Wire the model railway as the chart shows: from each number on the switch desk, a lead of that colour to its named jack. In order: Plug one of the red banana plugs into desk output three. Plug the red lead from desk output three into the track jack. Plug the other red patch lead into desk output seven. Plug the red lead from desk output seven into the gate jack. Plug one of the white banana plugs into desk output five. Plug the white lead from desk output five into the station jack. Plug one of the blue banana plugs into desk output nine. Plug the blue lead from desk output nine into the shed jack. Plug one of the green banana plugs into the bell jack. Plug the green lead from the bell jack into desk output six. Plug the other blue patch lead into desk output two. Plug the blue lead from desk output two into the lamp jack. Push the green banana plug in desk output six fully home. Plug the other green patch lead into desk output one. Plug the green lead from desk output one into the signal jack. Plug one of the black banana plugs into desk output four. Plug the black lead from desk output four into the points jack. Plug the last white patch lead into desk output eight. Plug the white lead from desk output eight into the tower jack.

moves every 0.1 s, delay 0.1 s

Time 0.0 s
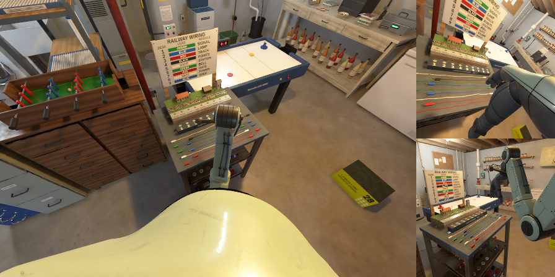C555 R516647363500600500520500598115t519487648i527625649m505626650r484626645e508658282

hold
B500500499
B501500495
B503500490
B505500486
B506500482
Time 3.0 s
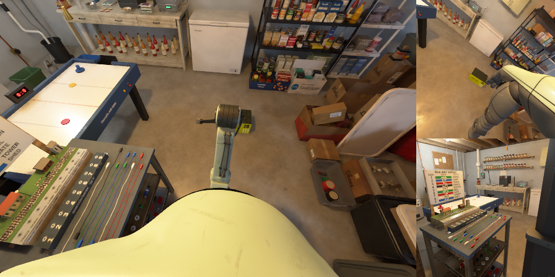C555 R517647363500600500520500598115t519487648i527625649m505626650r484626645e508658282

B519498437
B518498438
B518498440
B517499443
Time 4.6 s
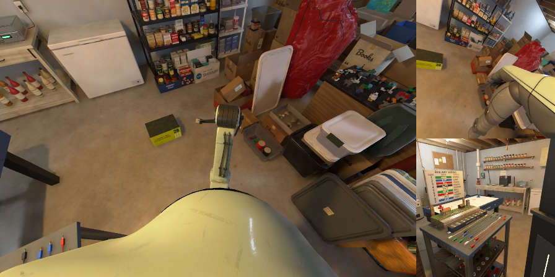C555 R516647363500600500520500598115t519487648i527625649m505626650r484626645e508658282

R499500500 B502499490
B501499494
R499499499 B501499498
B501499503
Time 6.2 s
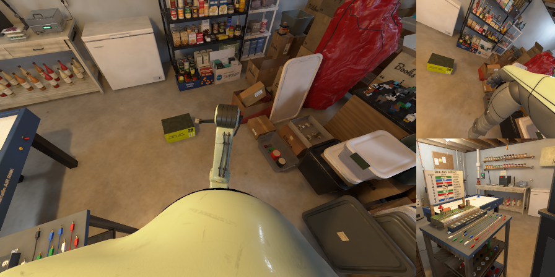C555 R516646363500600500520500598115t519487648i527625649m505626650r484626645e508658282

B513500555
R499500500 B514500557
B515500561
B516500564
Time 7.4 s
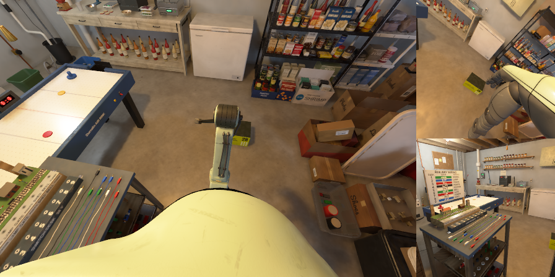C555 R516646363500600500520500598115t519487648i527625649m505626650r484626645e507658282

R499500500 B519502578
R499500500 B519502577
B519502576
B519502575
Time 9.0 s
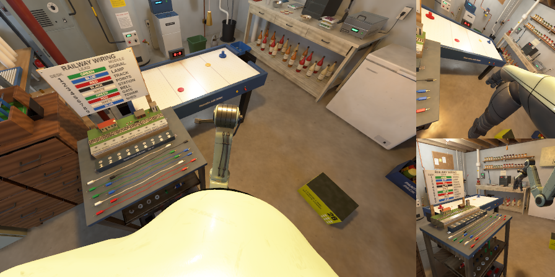C555 R516647363500600500520500598115t519487648i527625649m505626650r484626645e507658282

B514501548
R501500500 B512501545
B511501543
B511501540
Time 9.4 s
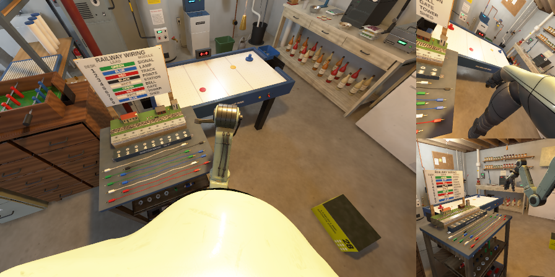C555 R516647363500600500520500598115t519487648i527625649m505626650r484626645e507658282

B510501537
B509501533
B508501530
B507501527
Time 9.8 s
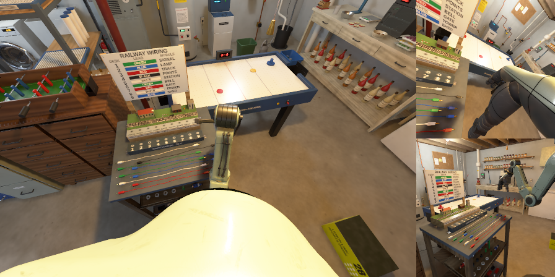C555 R516647363500600500520500598115t519487648i527625649m505626650r484626645e508658282

B506501523
B505501519
R501500499 B504501515
B503501512
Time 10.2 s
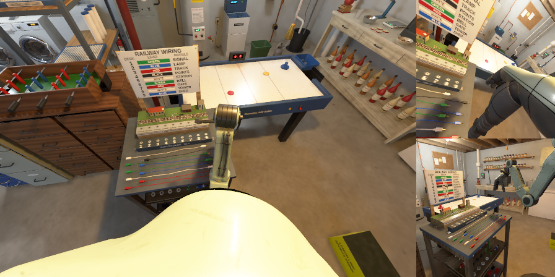C555 R516647363500600500520500598115t519487648i527625649m505626650r484626645e508658282

B501501508
B500501504
hold
hold
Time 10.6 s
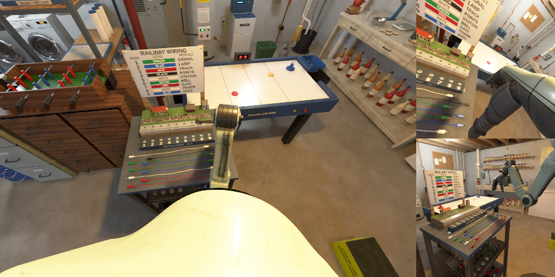C555 R516647363500600500520500598115t519487648i527625649m505626650r484626645e508658282

hold
B500500500
Ri498500500m500490500r500497500
Ri496500500m500464493r500471500
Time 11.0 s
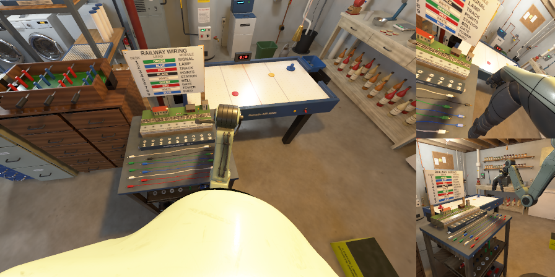C555 R516647363500600500520500598115t519487648i527625649m505626650r484626645e508658282

Ri494500499m501438468r501436480
Ri494500499m502443451r502433450
Rm504469452r503458443
Rm502491474r501487463
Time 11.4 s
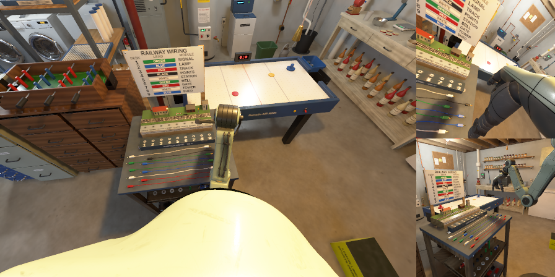C555 R516647363500600500521500598087t519487647i521625648m506562618r485560622e508658282

Rm500498490r501498486
Rm500499496r500500493
Rm500500498r500501494
R493498503500499501500t500503501i500491502
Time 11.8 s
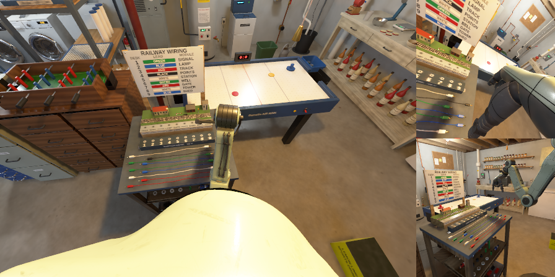C555 R516647363500600500521500598083t520487647i519625648m508552591r486548584e508658282

R480495510502498504500t500506501i500487502
R467493517503497506500t500509501i500486501
R458493521503496506500t500510500i500489500
R457496521503496506500t500510500i500490500
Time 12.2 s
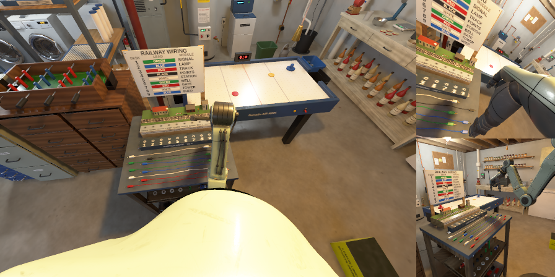C555 R508645367495600502518499598070t520494649i519612650m508553590r486549580e505657285

R461499519503496506500t500510500i500490494
R471500514503497505500t500510500i501489488
R487500506t500510497i502491484
R498500501501500502500t500510490i502492487
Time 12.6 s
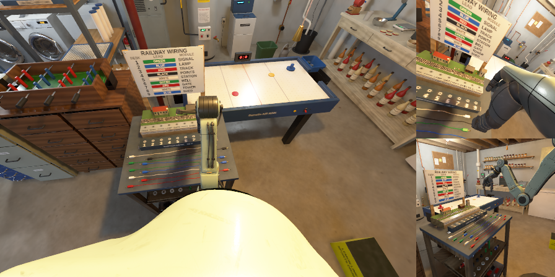C555 R491644376487599505512496599049t520507649i520596643m508553590r486549580e501656288

Rt501511483i502492493
Rt502509484i502491498
Rt501508490i501490500
Rt501509496i501495500
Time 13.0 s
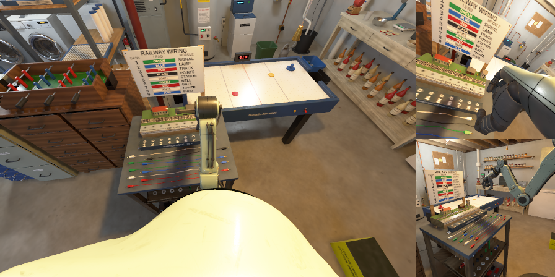C555 R490644376485599506512496599029t521521633i523585631m508553590r486549580e501656288

Rt500509499i500496500
R500504499e500504501
R500510500t500502500e500510501
R500515500t500502500e500515501
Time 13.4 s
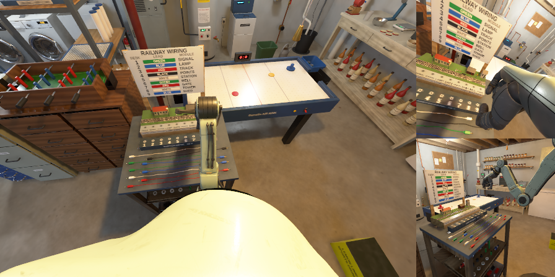C555 R490644376485599506512496599015t522532629i523578631m508553590r486549580e501656288

R500519500t500503500e500518501
R500523500t500500499i500498499e500521498
R500526500t501502498i501496498m500500498r500500498e500522496
R500523500t500501500i500500499m500500499r501500500e500521498
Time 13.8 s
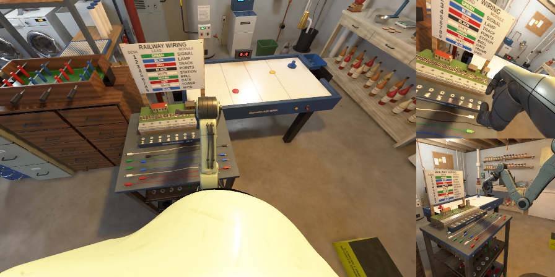C555 R490645376485599506512496599012t522534629i523577631m508553590r486549580e501656287

R500521500t500501500i500499500e500520500
R500519500t500503499i500497499m500500498r500500498e500520501
R500521500t500501501i500501501m500500501r500500501e500520500
R500520500t500500501e500520501
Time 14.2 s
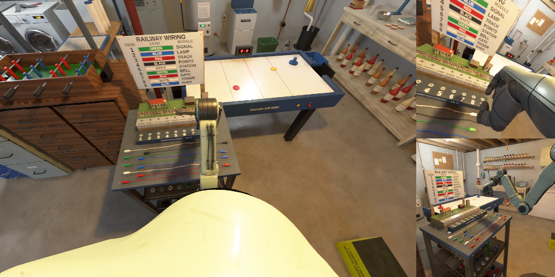C555 R490645376485599506512496599009t522536628i524575630m508553588r487549579e501657287

R500520500e500520501
R500520500e500520501
R500520500e500520501
R500520500e500520501
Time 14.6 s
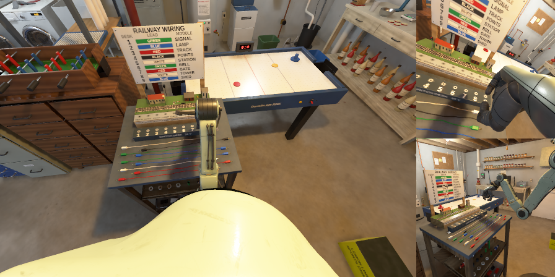C555 R490645376485599506512496599010t522536629i524577631m508553590r487549580e501657287

R500520500e500520500
R500520500e500520501
R500520500e500520501
R500520500e500520501
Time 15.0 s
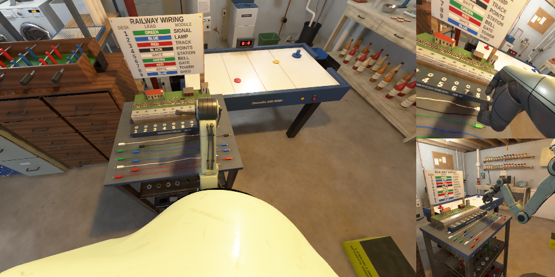C555 R490645376485599506512496599010t522536629i524577631m508553590r487549580e501656287

R501520500e500520500
R501518500e500519501
R500514500e500517505
R500508500e500512505
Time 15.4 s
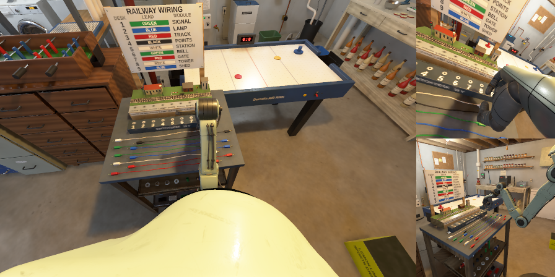C555 R490645376485599506512496599010t522536629i524577631m508553590r487549580e501657287

R500503500
R500501499
hold
hold
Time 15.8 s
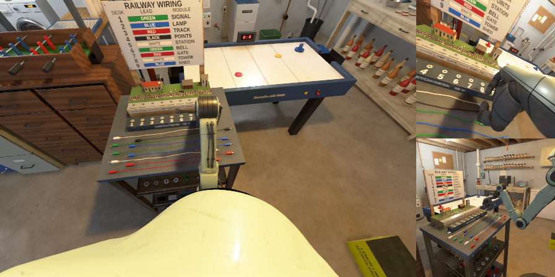C555 R490643376485599506512495599010t522536629i524577631m508553590r487549580e501656288

hold
R500501501
R500500503 B498500500
R501500506 B494500500
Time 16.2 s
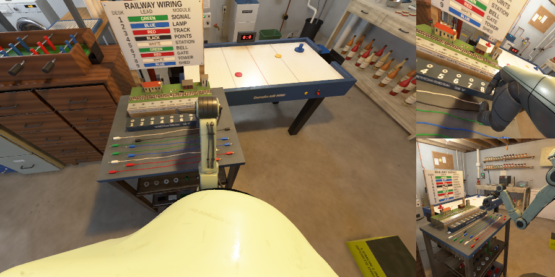C555 R490644376485599506512496599010t522536629i524577631m508553590r487549580e501656288

R502500508 B491500500
R502499509 B489500501
R502499510 B488500501
R501500510 B489500501
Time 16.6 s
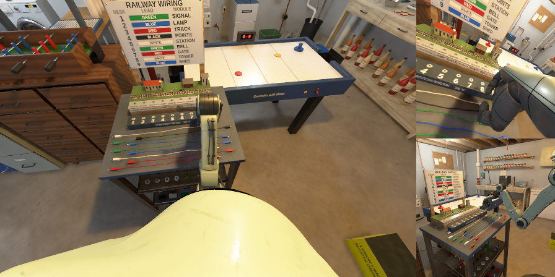C555 R491644380485599506512496599010t522536629i524577631m508553590r487549580e501655291

R501501508 B491500501
R502501506 B494500500
hold
hold
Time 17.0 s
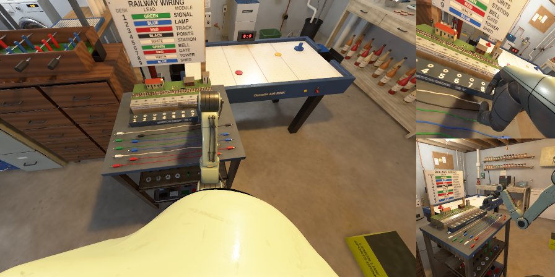C555 R492644384485599506512496599010t522536629i524577631m508553590r487549580e502654293

hold
R507502487501498494500 B500500500
R513503473501495487500
R517507464501494485500
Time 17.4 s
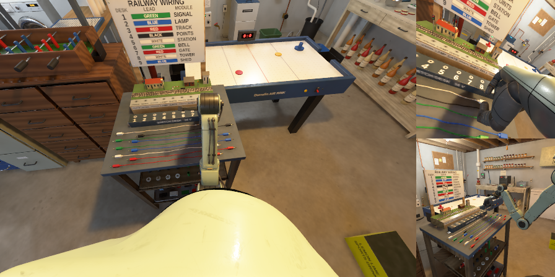C555 R494644379492599507510494599010t522536629i524577631m508553590r487549580e501654290

R519511460502495485500
R519513459502495485500
R519514459501494485500
R519515459500495485500
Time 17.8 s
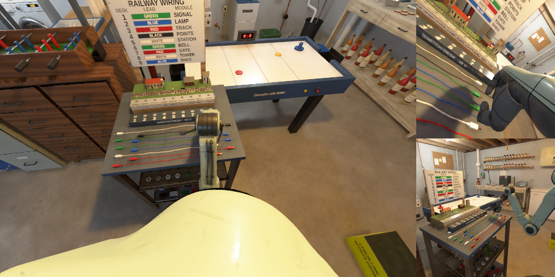C555 R503649362514598511499489599010t522536629i524577631m508553590r487549580e501661275

R519516460500495485500
R516517465501495485500
R513516472501495486500
R507510484500497491500
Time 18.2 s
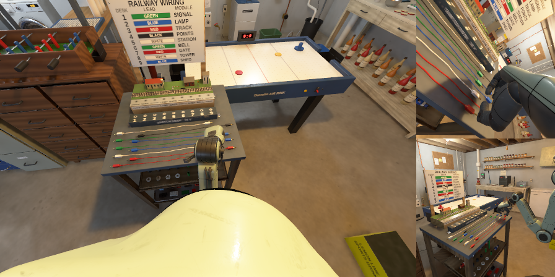C555 R511656346534593514489489599010t522536629i524577631m508553590r487549580e502666252

R502504495
hold
hold
R498509500t500501500i500499500
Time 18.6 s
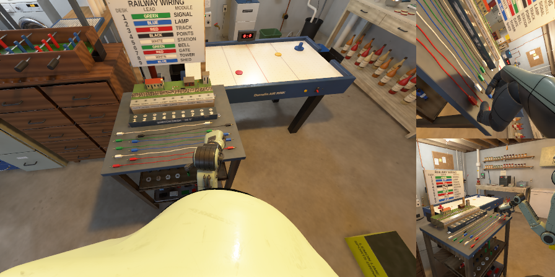C555 R513657343539591515487490599010t522536629i524577631m508553590r487549580e502667244

R496517501
R497518501
R498516500
R499512500
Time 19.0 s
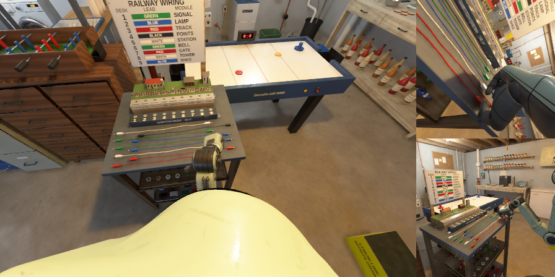C555 R512664344539591514487490599009t522537629i524576631m508553590r487549580e502667240

R500508500
R500504500
hold
hold
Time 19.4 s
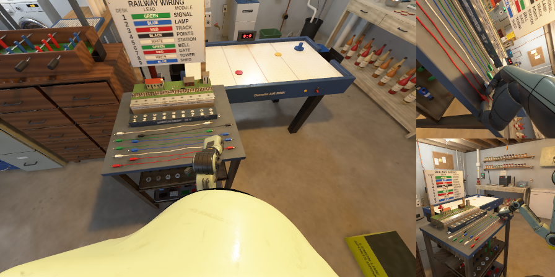C555 R512667344539591514487490599009t522537629i524576631m508553590r487549580e502667237

Ri500498500
R500500500t500504500i501495500
hold
Ri500495500
Rt500502500i500495500
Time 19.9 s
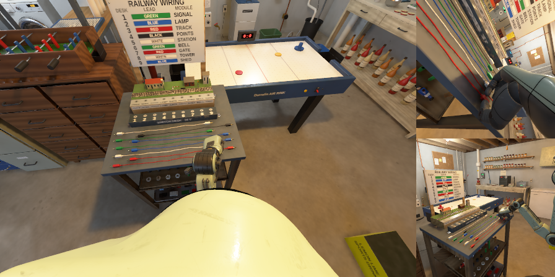C555 R511667344539591515487490599003t522540629i525572631m508553590r487549580e502667237

Rt500502500i500495500
Rt500499499i500499499
Rt501506496i502493495m500500498r500500498
Rt502514492i503486491m500499496r500500496
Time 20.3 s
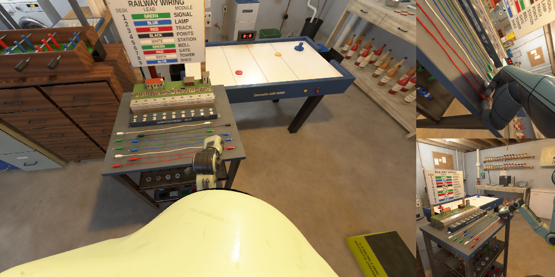C555 R511667344539591515487490599002t522540629i524568631m508553590r487549580e502667237

Rt503520489i504483489
Rt502519490m500500496r500500496
R498497496t503520489i504482489m500500496r500500497
R496495491m500500496r500500497
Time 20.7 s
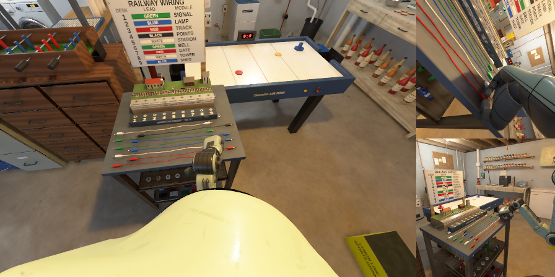C555 R511667343539591515487490599000t522541628i525568630m508552584r487549575e502667237

R496498489m500500496r500500497
R497503489t502515492i503486492m500500498
R498503494t501505498i501495498m500500501r500500501
Rt500499500i500501500m500500503r500500502
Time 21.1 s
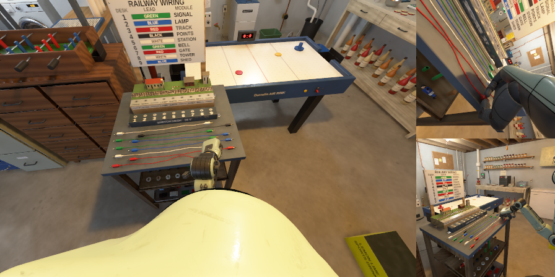C555 R510667339539591515487490599000t522541628i525567630m508552580r487549572e503666233

Rm500500502
Rt500499500i500501500
Rt500499500i500501500
Rt500497500i499503500
